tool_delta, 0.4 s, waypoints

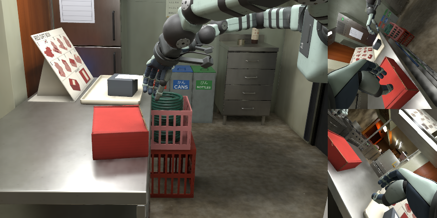R 7 222 1177, -44 89 -14, -84 -46 -29, 26, tips 13 20 104, 17 59 106, 4 59 105, -11 60 102. L -16 221 798, -22 97 3, 23 9 -97, 27, tips 13 -20 104, 18 -59 106, 3 -59 105, -11 -60 102. Base. Camera 1244, 1 31 95, 100 -2 0

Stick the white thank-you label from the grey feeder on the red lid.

R347462483493481534500t500500500i500500500m500500500r500500500 L500500500500500500501t500500500i500500500m500500500r500500500 B500500500
